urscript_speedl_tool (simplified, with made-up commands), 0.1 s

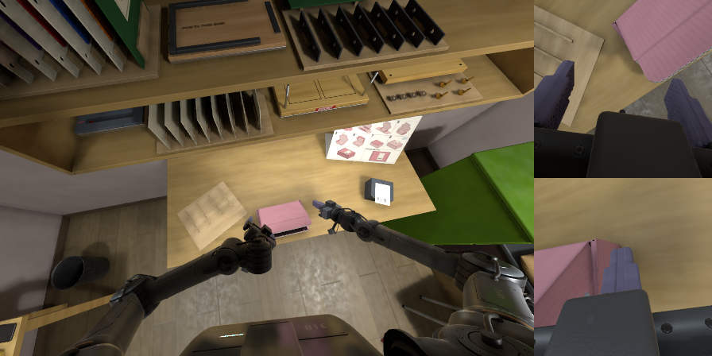R 247 893 208, -46 71 53, 89 36 29, 0. L -26 706 66, -2 90 43, 77 28 -57, 94. Base. Head -5 69. Camera 1007, 0 93 36, 100 0 0

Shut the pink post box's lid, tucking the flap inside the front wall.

right: speedl(in_tool([0.158, -0.023, 0.181, 0.42, -0.93, 0.25]), a=5)
right: rq_move(255)
left: speedl(in_tool([0.130, 0.108, 0.024, 0.00, 0.00, 0.00]), a=5)
left: rq_move(1)
set_base([0.000, 0.000, 0.00])
set_head([0.00, 0.00])
